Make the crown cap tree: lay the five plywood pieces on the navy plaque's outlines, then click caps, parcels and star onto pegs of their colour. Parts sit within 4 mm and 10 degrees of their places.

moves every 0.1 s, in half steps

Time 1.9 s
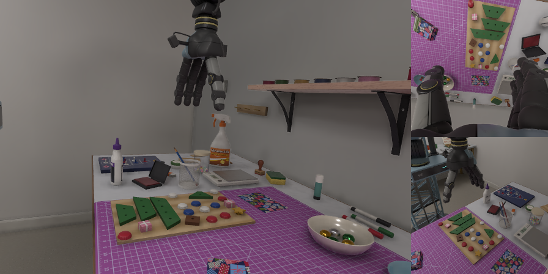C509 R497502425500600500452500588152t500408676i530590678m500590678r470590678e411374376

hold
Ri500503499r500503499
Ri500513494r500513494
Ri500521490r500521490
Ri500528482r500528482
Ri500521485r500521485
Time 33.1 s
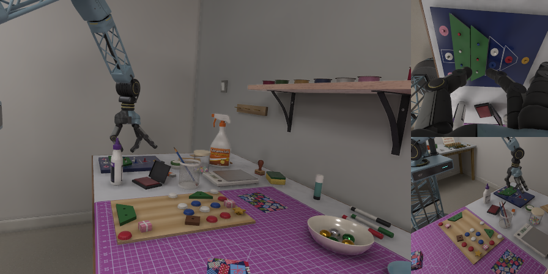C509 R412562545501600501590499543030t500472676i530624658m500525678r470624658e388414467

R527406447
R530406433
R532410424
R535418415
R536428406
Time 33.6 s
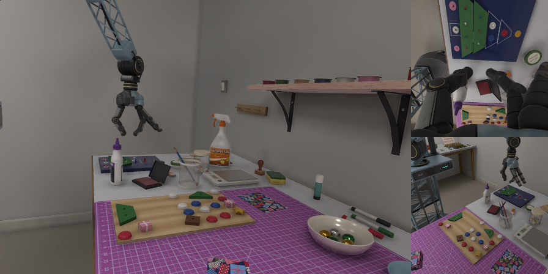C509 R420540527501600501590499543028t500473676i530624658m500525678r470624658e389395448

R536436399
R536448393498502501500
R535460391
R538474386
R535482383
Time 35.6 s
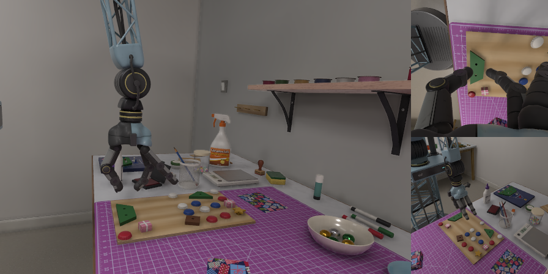C509 R450566423499600500591500541028t500473676i530624658m500525678r470624658e420385406

R511558456
R508540472
R505526484
hold
hold
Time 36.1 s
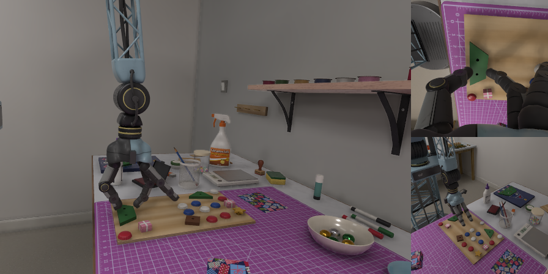C509 R452574418500600500591500541028t500473676i530624658m500525678r470624658e431392406

hold
hold
R500502500
R500504500
R501508502
R501510502
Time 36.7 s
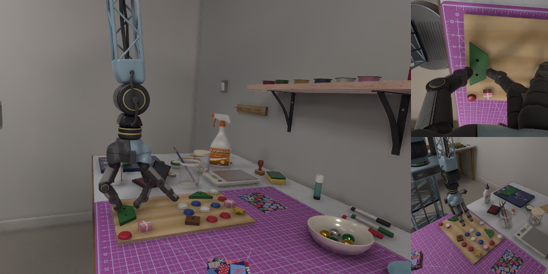C509 R452575418500600500591500541028t500473676i530624658m500525678r470624658e431392406

R500512500
R500512500
R500512500
R500512500
R500500500
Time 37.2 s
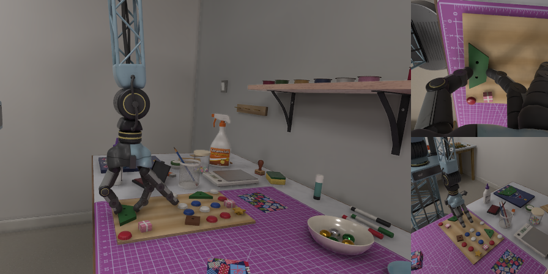C509 R452577418500600500591500541028t500474675i530624658m500525678r470624658e433394408

hold
Rt500499501
hold
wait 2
Rt500500501m500498500
Rt500504500m500495500
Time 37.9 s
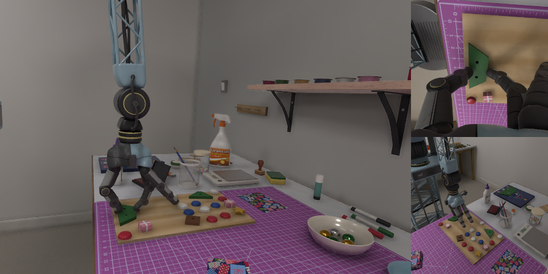C509 R452577418500600500591500541027t500474676i530624658m500524678r470624658e433394407

Rt500505500m500494500
R500500500499502498500t500506500m500494500
Rt500505500m500494500
Rt500501499m500493499
Rt500502499m500497499
Rt500506498i500499500m500492497r500499500
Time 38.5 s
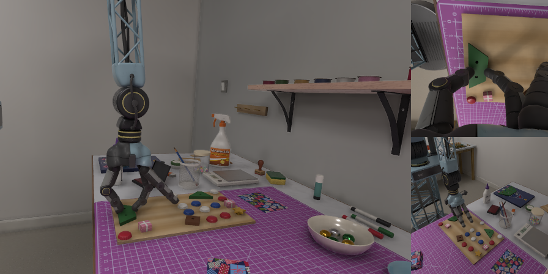C509 R452577418501600500591499540020t500476676i530624658m500520679r470624658e432394408

Rt500510497i500496504m500487495r500496504
R499502498t500512496i500492507m500483493r500492507
Rt500512496i500491507r500491507
R499498498i500491507r500491507
R500490500i500493505r500493505
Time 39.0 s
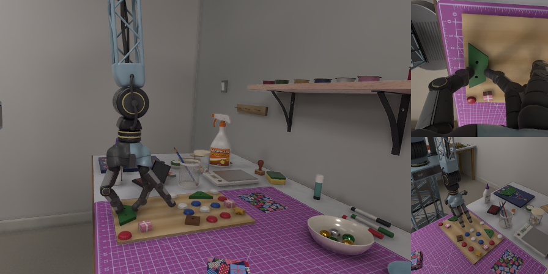C509 R452576418501600500591500540020t500477676i530614666m500520679r470614666e432394408

R501478504i500494504r500494504
R501466508
R499452517i500496502r500496502
R498440526i500496502r500496502
R499428540i500496502r500496502
